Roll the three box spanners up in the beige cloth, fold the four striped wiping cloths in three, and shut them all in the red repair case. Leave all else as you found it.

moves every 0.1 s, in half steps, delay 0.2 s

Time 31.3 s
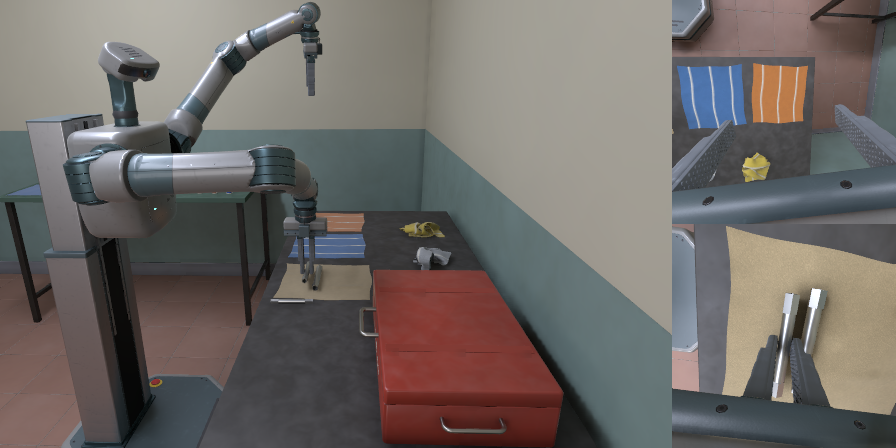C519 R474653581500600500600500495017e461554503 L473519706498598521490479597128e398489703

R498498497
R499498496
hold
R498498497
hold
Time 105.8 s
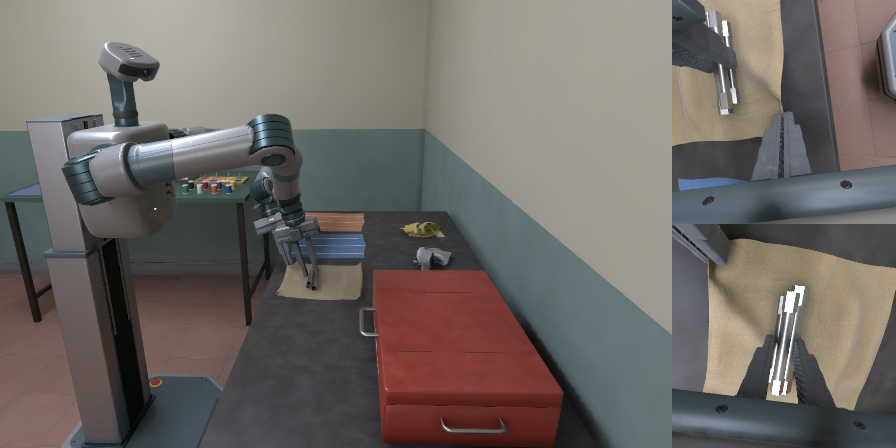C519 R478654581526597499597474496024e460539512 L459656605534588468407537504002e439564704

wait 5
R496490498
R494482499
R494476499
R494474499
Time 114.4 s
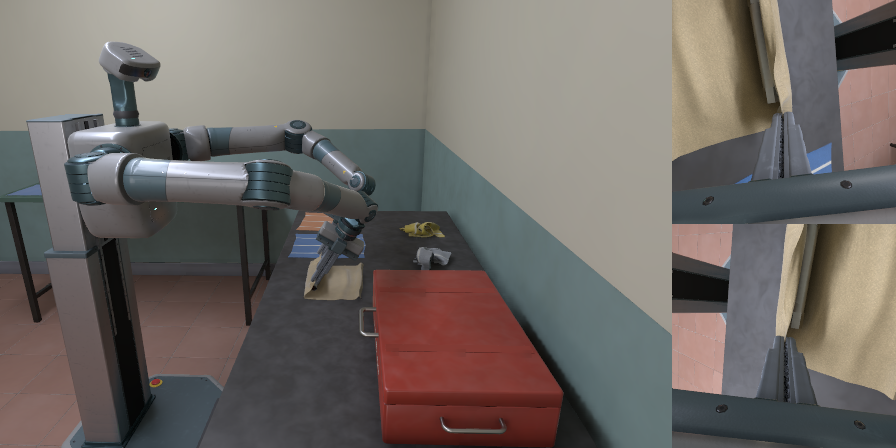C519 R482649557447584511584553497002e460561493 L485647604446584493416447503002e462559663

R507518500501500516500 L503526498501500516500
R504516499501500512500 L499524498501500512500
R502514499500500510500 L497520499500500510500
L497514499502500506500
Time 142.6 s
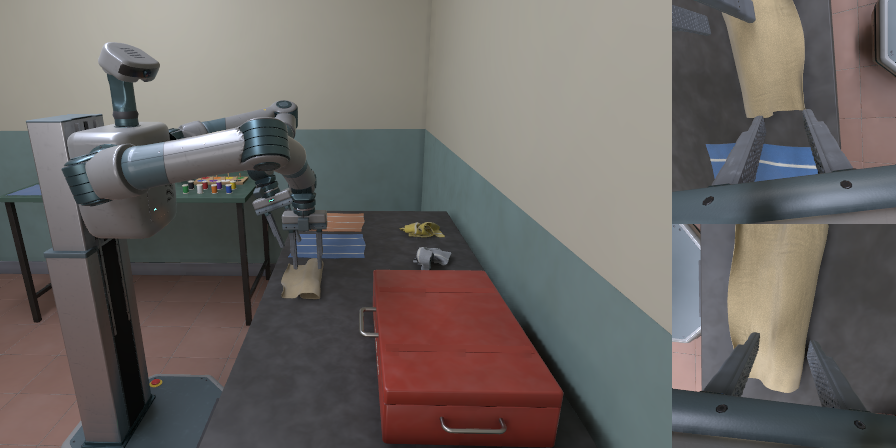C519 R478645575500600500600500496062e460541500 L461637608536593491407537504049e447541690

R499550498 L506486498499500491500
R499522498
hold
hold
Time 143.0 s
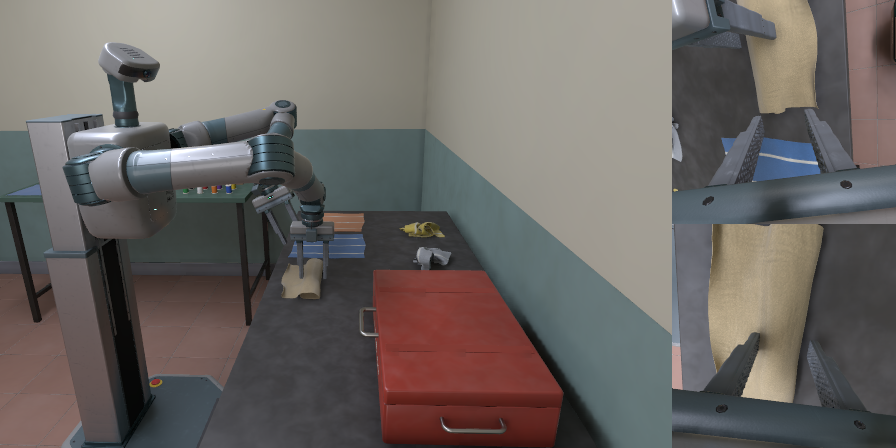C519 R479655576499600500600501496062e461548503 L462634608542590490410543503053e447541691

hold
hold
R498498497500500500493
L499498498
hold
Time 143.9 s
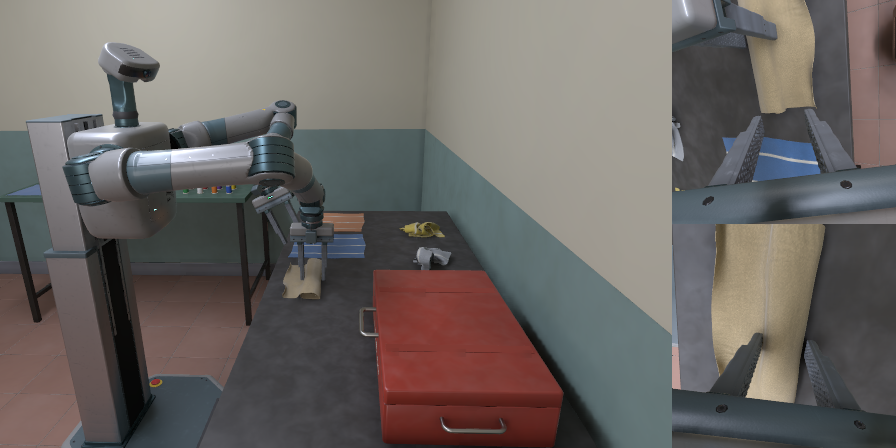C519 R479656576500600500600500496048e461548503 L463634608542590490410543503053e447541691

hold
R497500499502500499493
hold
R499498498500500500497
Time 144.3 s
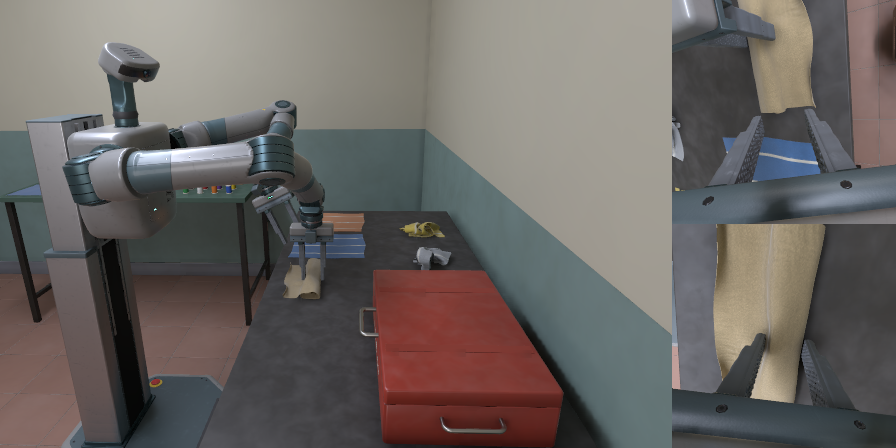C519 R479655576500600500600500496041e461548503 L463634608542590490410543503053e447541691

R499498498
R499498498500500500493
hold
hold
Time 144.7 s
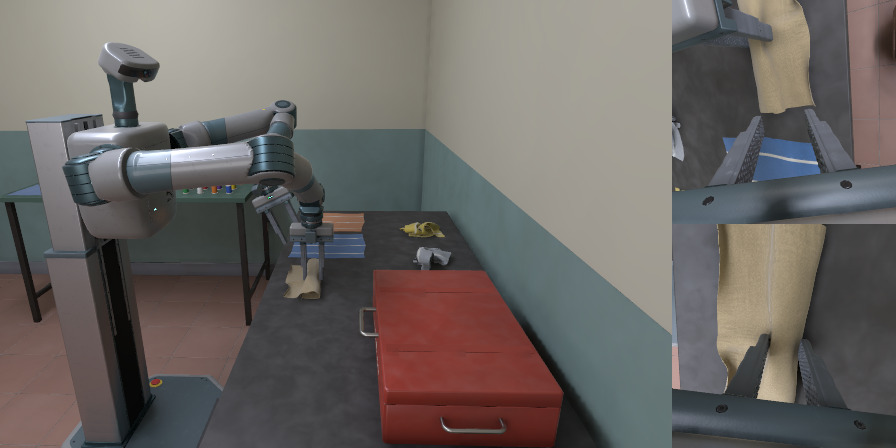C519 R479655576500600500600500496034e461548503 L462634608543590490410543503053e447541691

hold
hold
hold
hold
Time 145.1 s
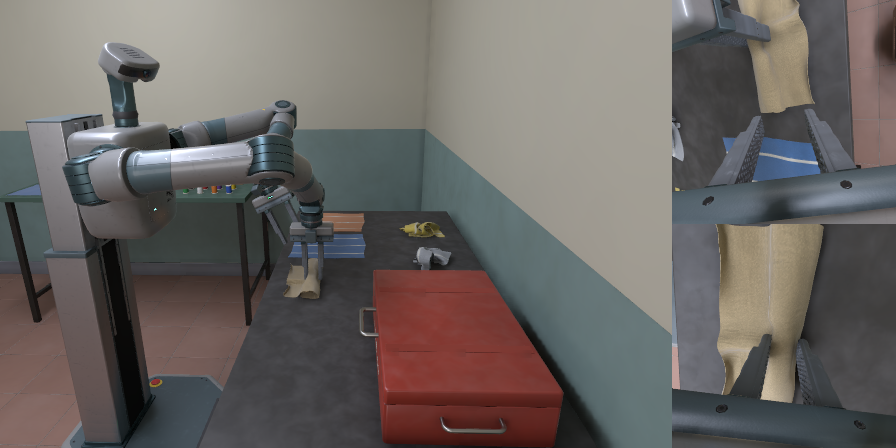C519 R479655576500600500600500496032e461548503 L463634608542590490410543503053e447541691

R499498498
hold
hold
hold
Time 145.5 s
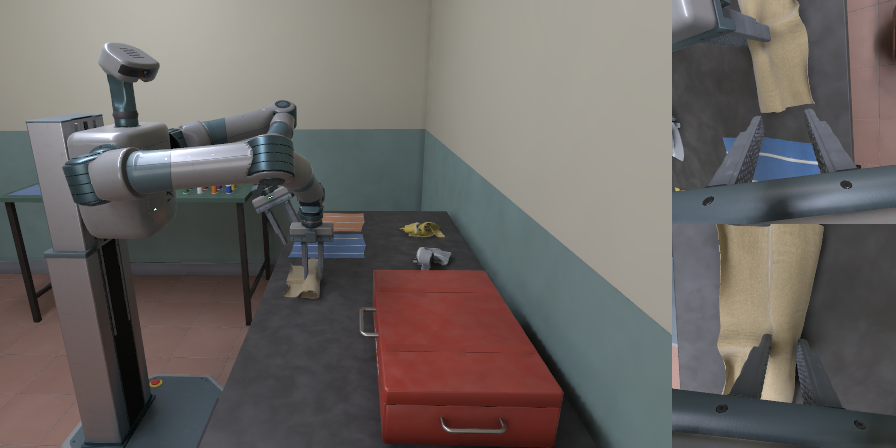C519 R479655576500600500600500496032e461548503 L463634608542590490410543503053e447541691

hold
hold
hold
hold
hold
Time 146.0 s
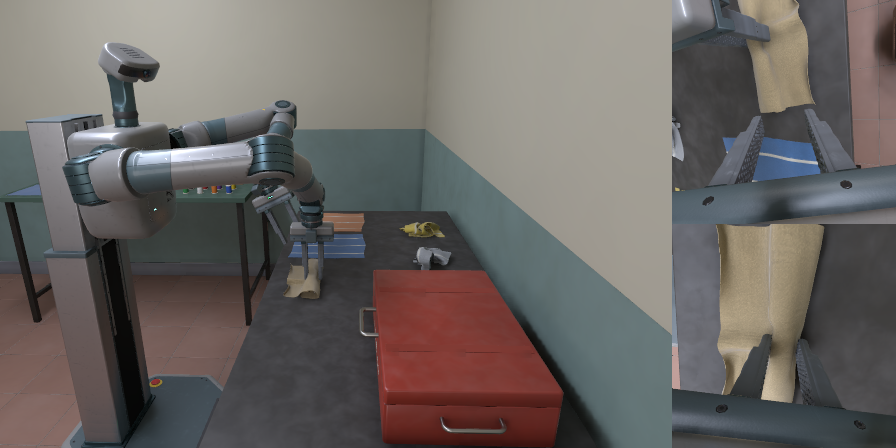C519 R479655576500600500600500496032e461548503 L462634608542590490410543503053e447541691

R496498498500500500505 L506494501499500496503
R496498498500500500517 L514490503498500494505
R495498496 L521486505499500491500
R498498497502500499511 L523484506499502491500
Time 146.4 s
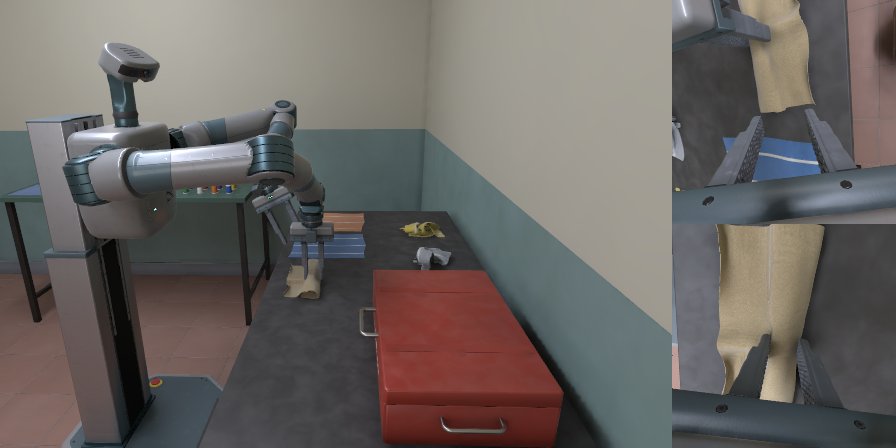C519 R479655576500600500600500496048e461548503 L463634608544589490410544503058e446541692

R497498495 L525484505498502489500
L524484503498500489504
R495502496 L522484504498500489500
R496508498 L522486504499500491500
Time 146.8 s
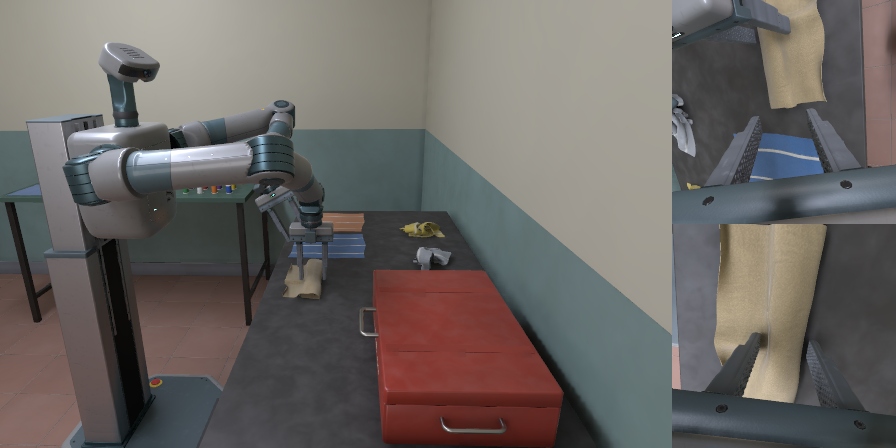C519 R479655576500600500600500497060e461548502 L468632610549587488413549503062e444541695

R496512498 L515490504
R498514497 L507494500499500496500
L502496499
R498504497
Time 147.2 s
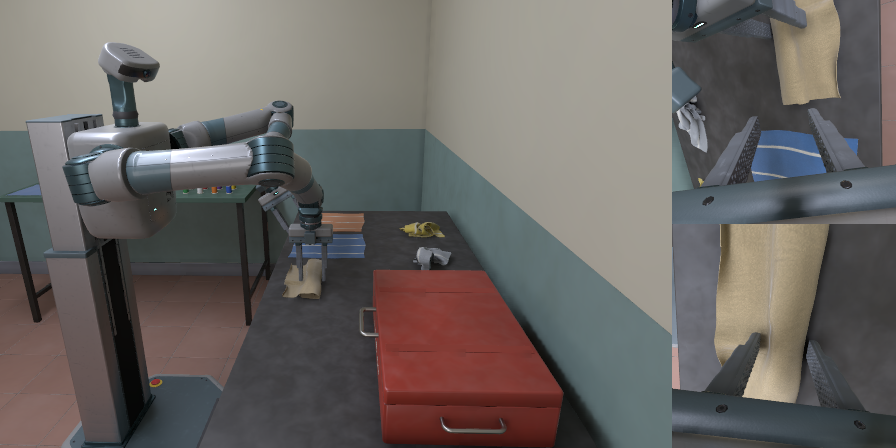C519 R479657576500600500600500497060e461549502 L471630611552585488415553503062e443541697

hold
hold
hold
R497498499500500500496
hold
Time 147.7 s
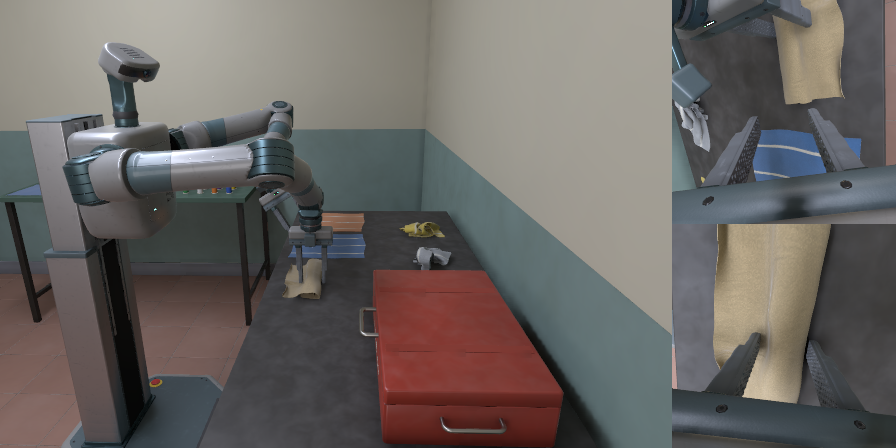C519 R479658575500600500600500496060e461550502 L471630610553584488415553503062e443542697

R499498498500500500496
hold
R499498498500500500496
hold
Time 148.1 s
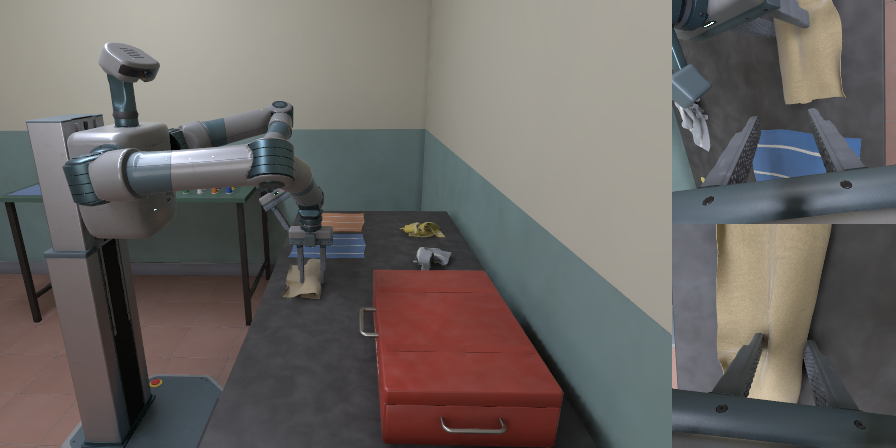C519 R479658575500600500600500497052e461550502 L471630611553584488415553503062e443542697

R497498499500500500496
hold
R497498499500500500496
hold
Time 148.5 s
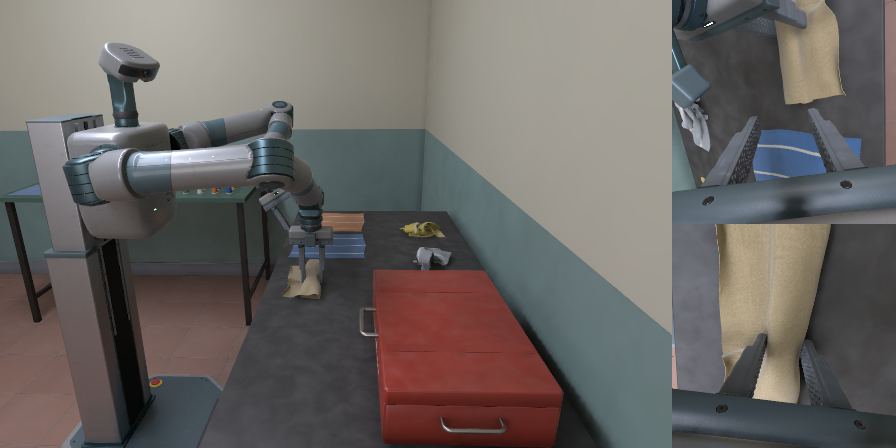C519 R479658576500600500600500497044e461550502 L471630610553584488415553503062e443542697

R498498497500500500496
hold
R498500497500500500496
hold
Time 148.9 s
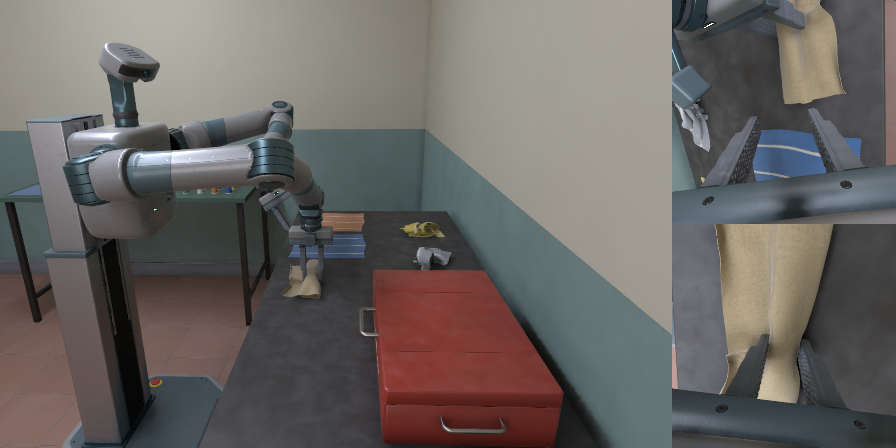C519 R479658575500600500600500496037e461550502 L471630610553584488415553503062e443542697

R497500499500500500496
hold
hold
hold
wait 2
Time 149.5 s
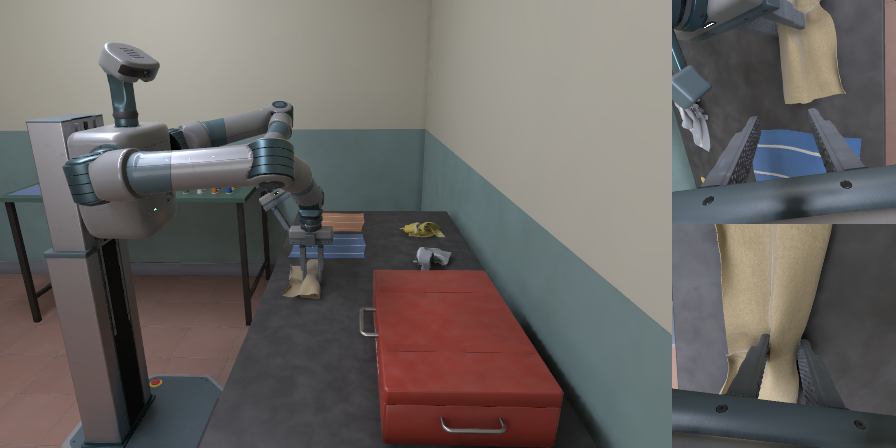C519 R479658575500600500600500496036e461550502 L471630610553584488415553503062e443542697

R499498498500500500492
R499496498
R499486498
R499474498
R499464498
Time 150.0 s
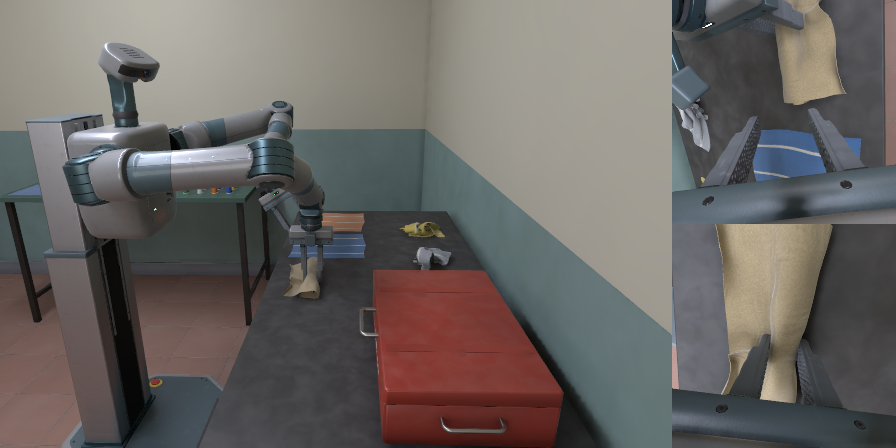C519 R479657575500600500600500496034e461549502 L471630610553584488415553503062e443542697

R501454497500500500492
R501448487502500506492
R504444478502500513492
R506440469502500521492
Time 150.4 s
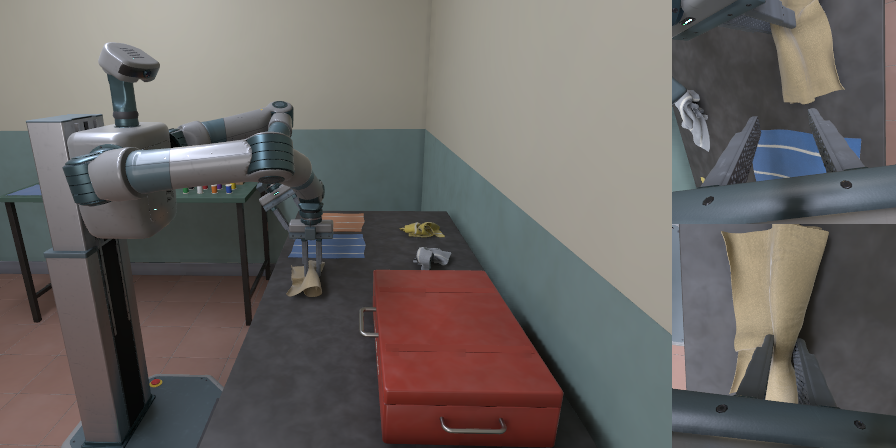C519 R479649575498600500600502497019e460546501 L471630611553584488415553503062e443542697

R506438469501500523500
R505452468501500530500
R501470470502500535492 L498498494
R500486468503500539500 L501496466502500499500e529490454
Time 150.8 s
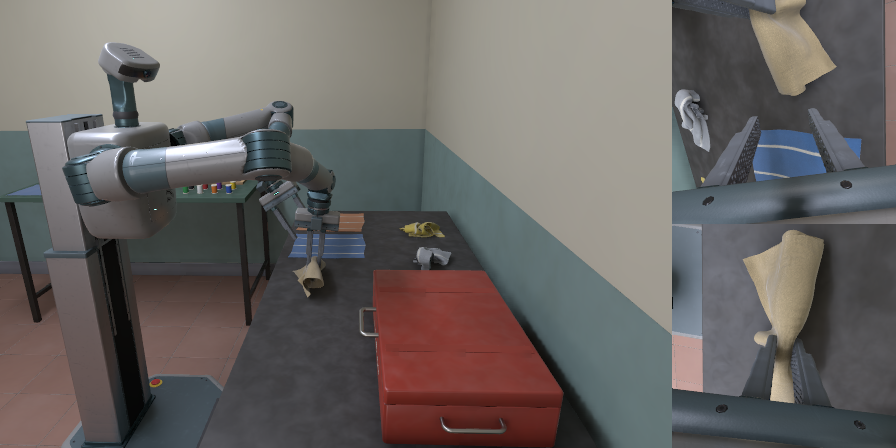C519 R480641570486599501599514496019e459544496 L471630610553584488415553503062e443542697

R500490468503500539500 L506494431506498498500e558484407
R502490467503500539500 L510490404508496497500e573482368
R500490468501500540500 L510492397508494494500e571490362
R501488470501500540500 L509494414504496485500e555504378
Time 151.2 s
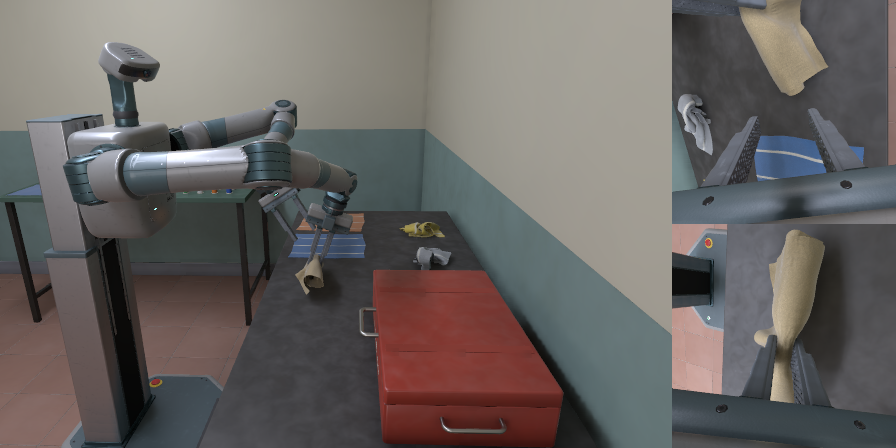C519 R481639565463593501593537496019e460552496 L473629602553584490416554503062e450539685

R500486471501500540500 L508496434502496474503
R500486471503500539500 L508498451502498467500
R500486471504500541500 L509498456501498463500
R501486470504500541500 L507498454501496463500
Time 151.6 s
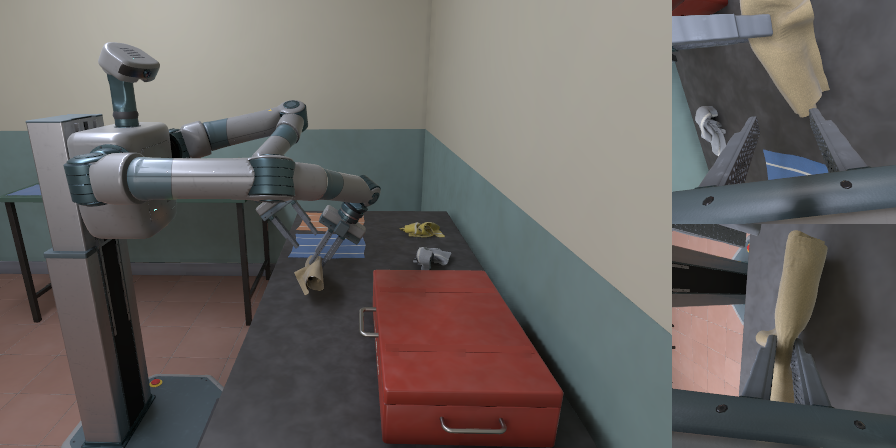C519 R482637560442581502581559496019e461560501 L475629589563578494422563503065e459541665

R503486472501498538500 L509498453500496461500
R499488481501498526500 L507498454501496463500
R496492491500498514500 L507496457501498463500e515542398
L503496469
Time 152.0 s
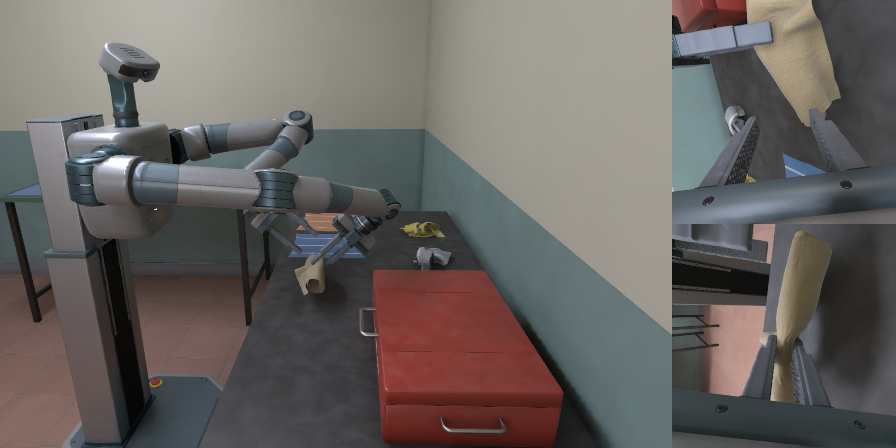C519 R483636555425566503566575498019e462569511 L477629581578562496438578502065e465549647

L499496484500500486500
hold
hold
hold
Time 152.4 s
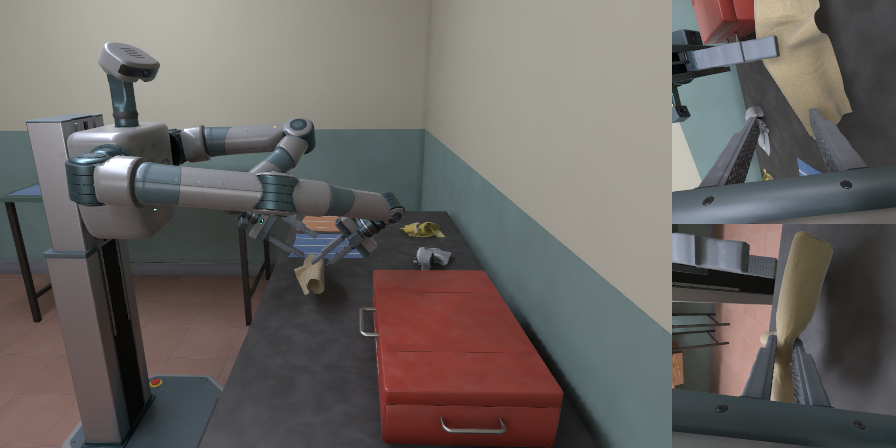C519 R482635555424565503565576498019e462570512 L477629577585553497447585502065e466553638

hold
hold
hold
R494496499
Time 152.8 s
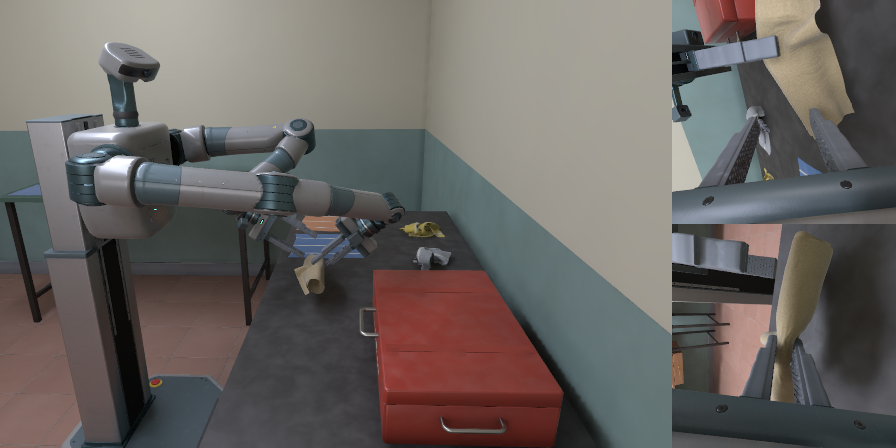C519 R482636555424565503565576498019e462570512 L477629578585553497447585502065e466553638

hold
hold
hold
L490490500501500504500e497482499
L481484501500500507500e497466499
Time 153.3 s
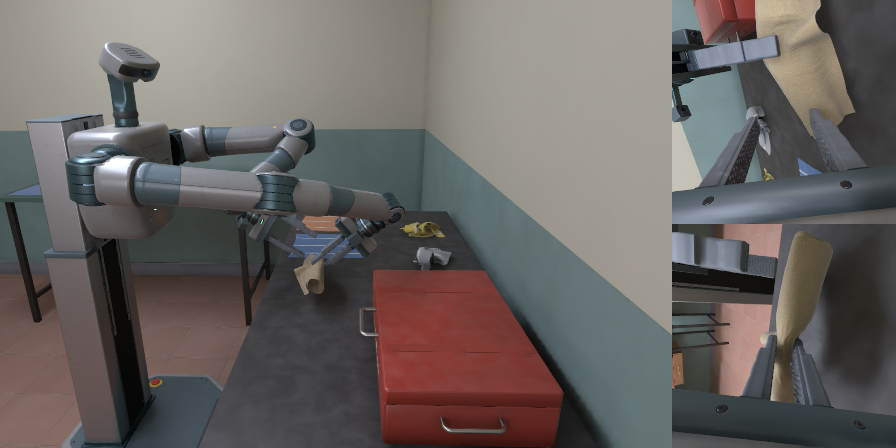C519 R482636555424565503565576498019e462570512 L477629578585553497447585502065e466553638

L473476499500500510500e495454496
L473474504502500513500e493446504
L495460521503500522500e483424553
L519444538502498532500e472408616
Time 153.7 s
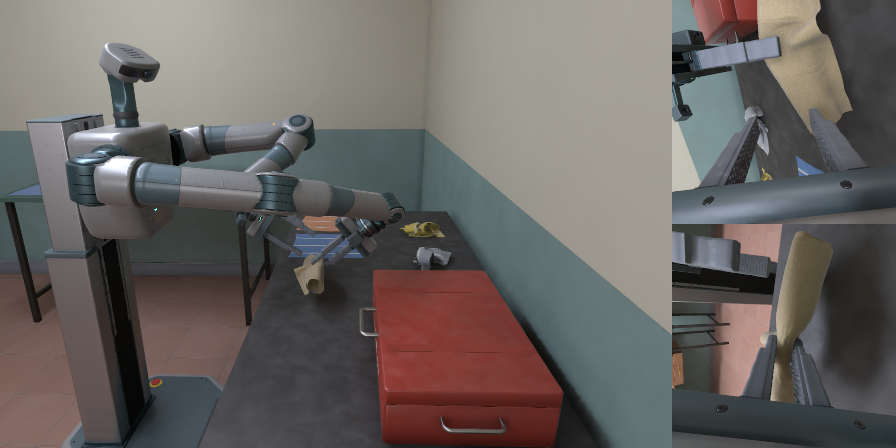C519 R482636555424565503565576498019e462570512 L475626578583556496444583502065e465546637

L536432553501498538500e459412656
L539430558501500540500
R498496501509500499500 L537456565498502540500
R502496499517500496500 L533488574494504538500
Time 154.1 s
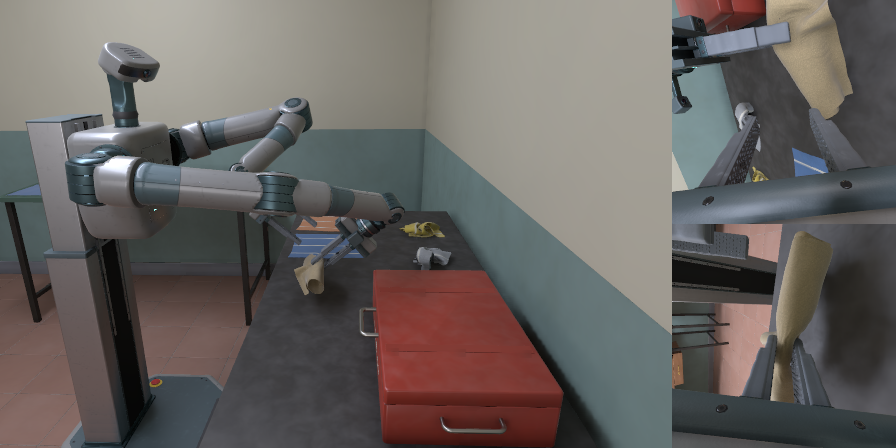C519 R482636555424565503565576498019e462570512 L478617584571570498430571503065e459531658

R503496498524502493500 L531514581493504536500
R504496499527502494500 L531522585493504536500
R504496499527502494500 L531522585493504536500e444518610
R504496499527502494500 L531522585493504536500
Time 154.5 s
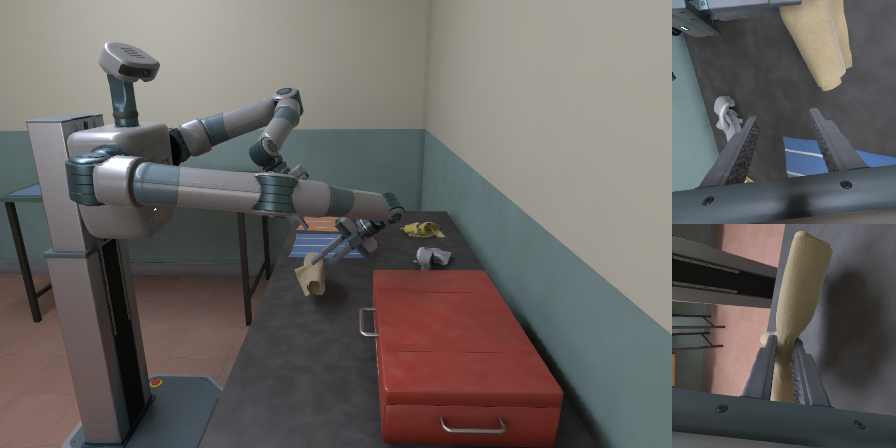C519 R483635555425566509567574505019e461569506 L484615597553584495416553503065e449530682

R504496499525502495500 L531522585493504536500
R504496499527502494500 L528520580495504535500
R504496499527502494500 L519514557495504525500
R503494498524502493500e495502472
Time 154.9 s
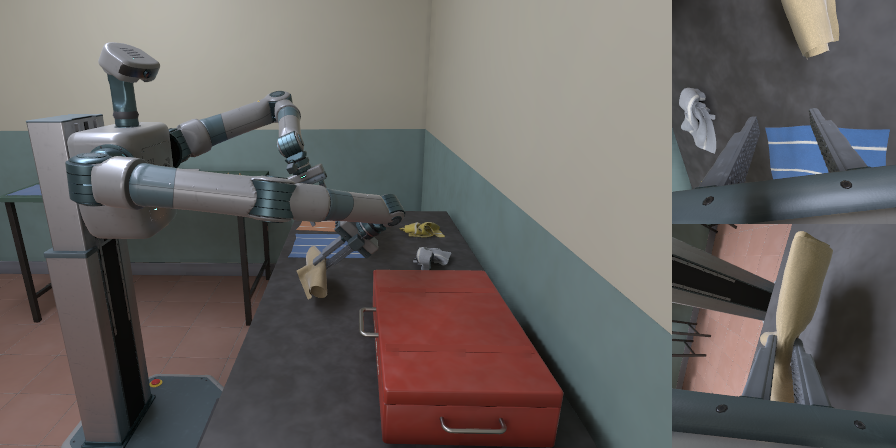C519 R484635555428566520569571515019e461570499 L489619612534594490406534503065e440534697

R502494499518500495500
hold
R499496498504500499500
hold
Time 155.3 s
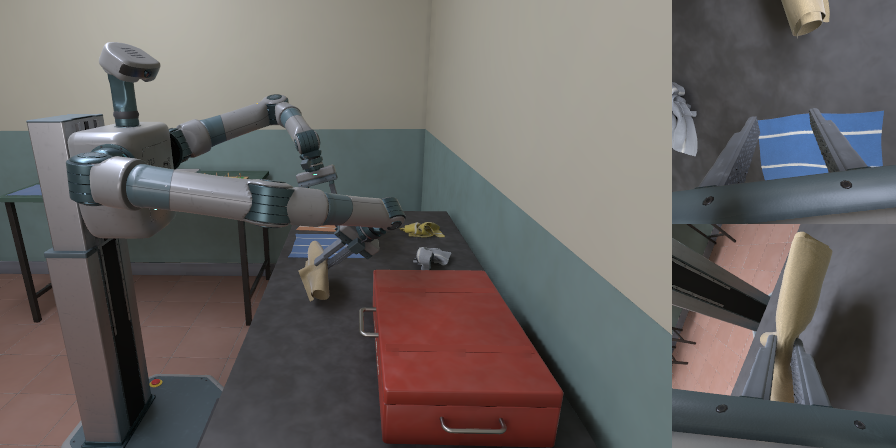C519 R485635555431566529572565523019e460570494 L491621617525596488404526504065e439535700

hold
hold
hold
R499506498
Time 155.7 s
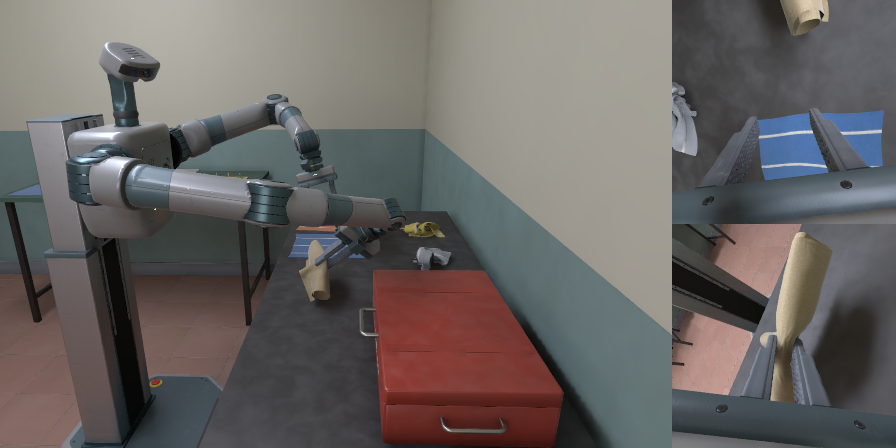C519 R485635555431566529572565524019e460570494 L491621617526596488404526504065e439535700

R502514499
R504522499
R503522498
R490520500
R477516499
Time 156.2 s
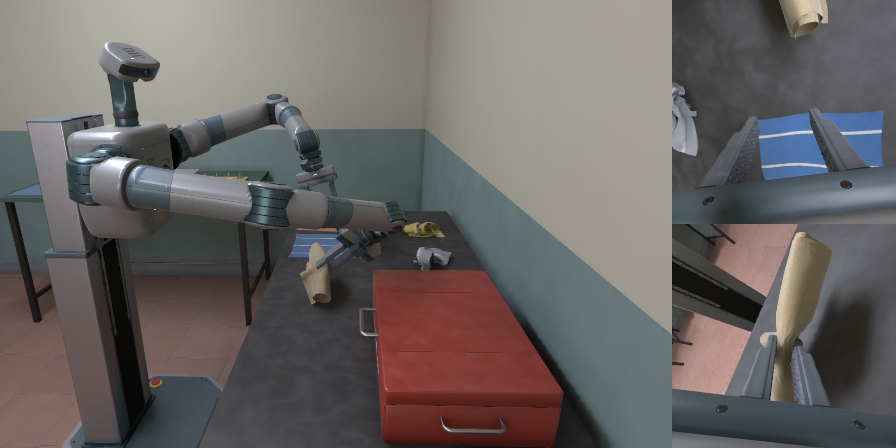C519 R486639555430566529572565524019e460573496 L491621617526596488404526504065e439535700

R466514499
R463512499
R462512501
R464514500
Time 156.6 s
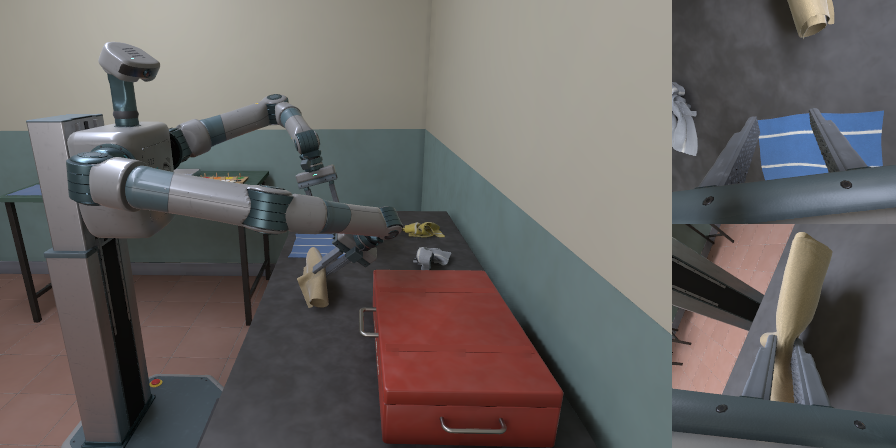C519 R482642555431566529572565524019e459574492 L491621617526596488404526504065e439535700

R467514501
R468514500
R471512500
R474512501
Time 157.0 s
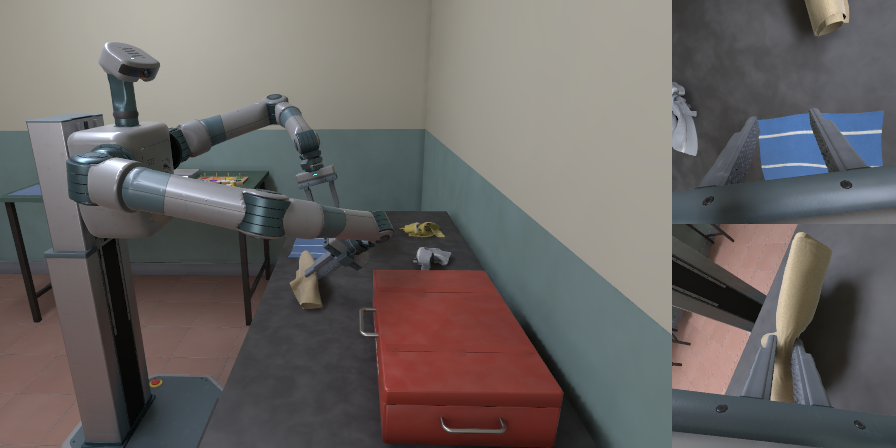C519 R477645555431566529572565524019e458575487 L491621617526596488404526504065e439535700

R474512501
R476514500
R478512500
R484512498
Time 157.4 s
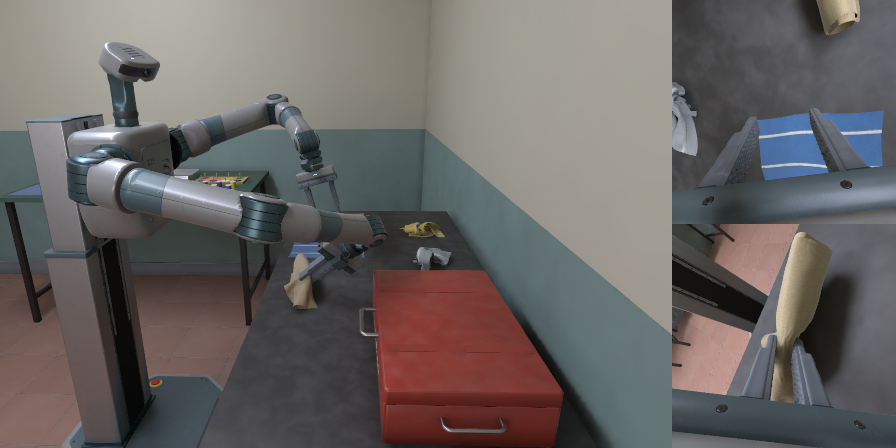C519 R473647556431566529572565524019e457576484 L491621617526596488404526504065e439535700

R489512498
R492512498
hold
R494502499
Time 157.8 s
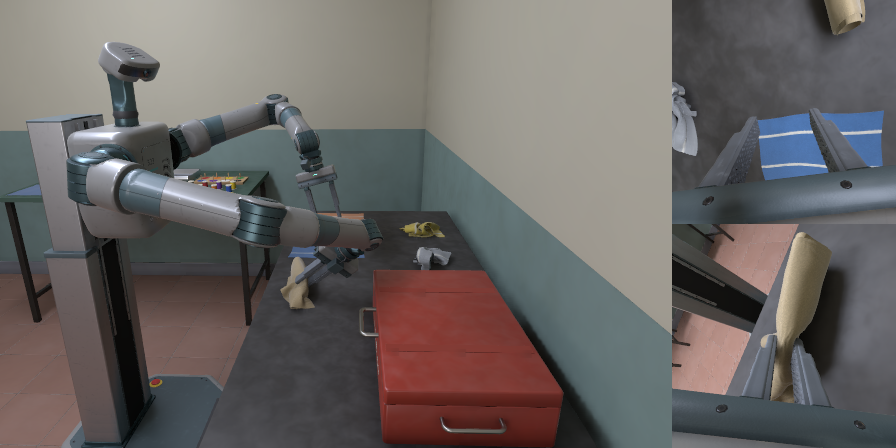C519 R471650556431566529572565524019e456578483 L491621617526596488404526504065e439535700

hold
hold
hold
hold
R496500501
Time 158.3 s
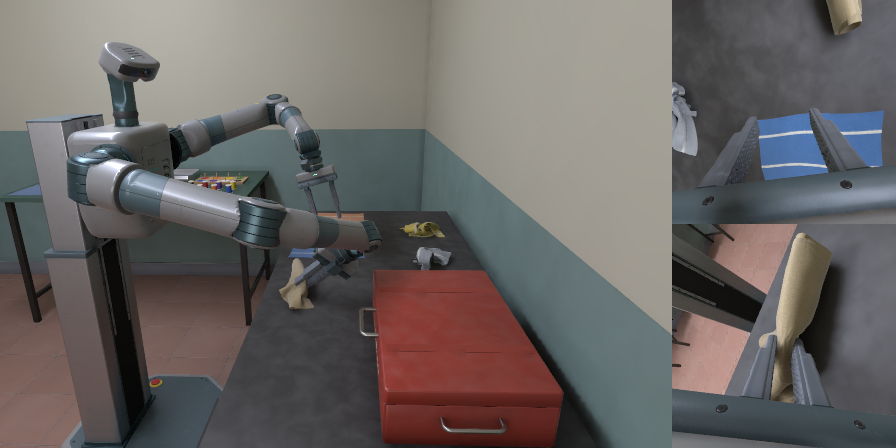C519 R470651556431566529572565524019e456578483 L491621617526596488404526504065e439535700

R494502499
R493506500
R492506498
hold
R494498499500500500509
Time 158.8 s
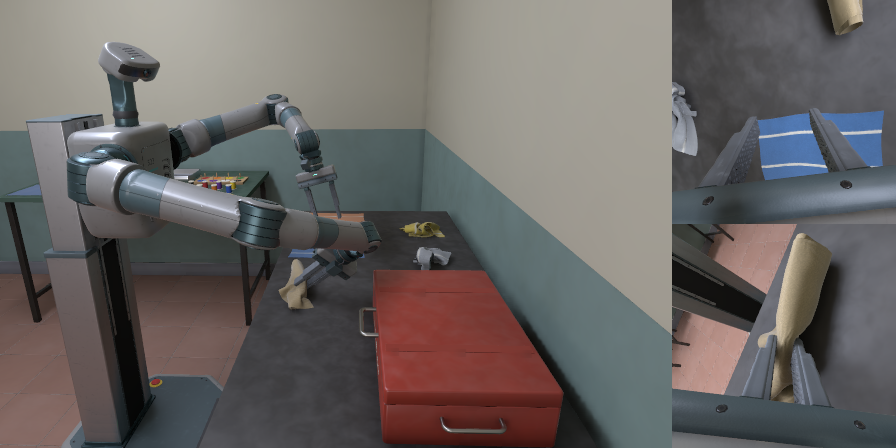C519 R470652556431566529572565524019e456579482 L491621617526596488404526504065e439535700

R494496499
R493496500500500500510
R494494499500500500508
R496494501500500500507
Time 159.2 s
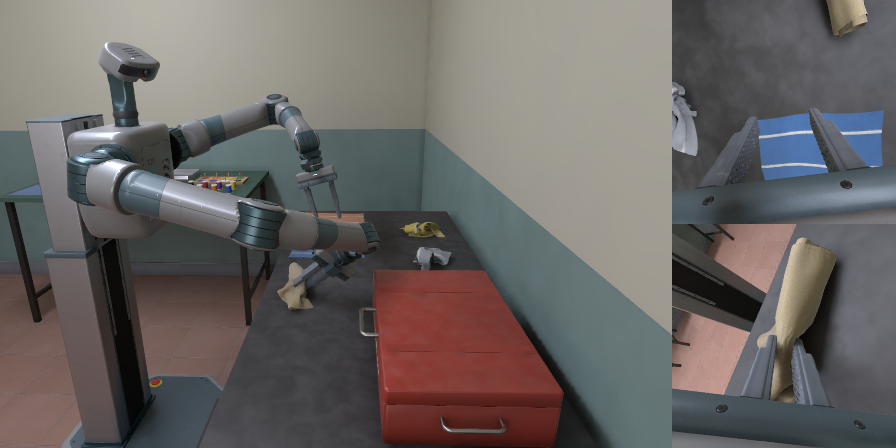C519 R469652556430566529572566524029e456579482 L491621617526596488404526504065e439535700

R496494501
R497492499
R505486494
R519476489
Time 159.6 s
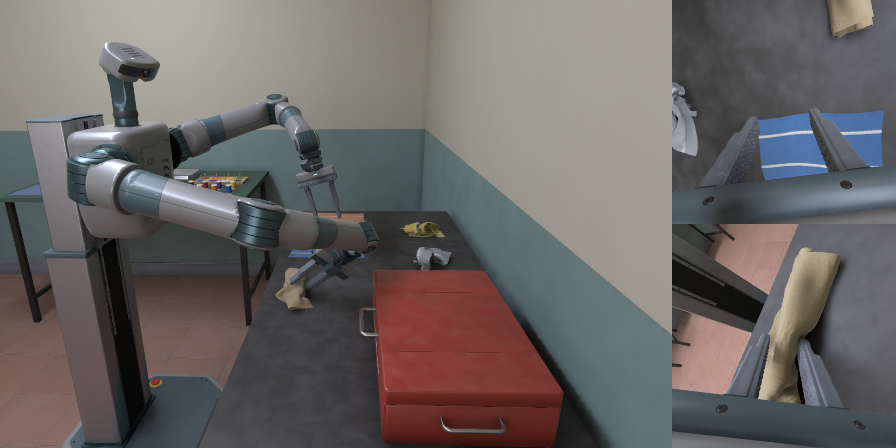C519 R469651556430566529572566524036e456578482 L491621617526596488404526504065e439535700

R527470486
R530466484
R530466484
R529466483501500497500
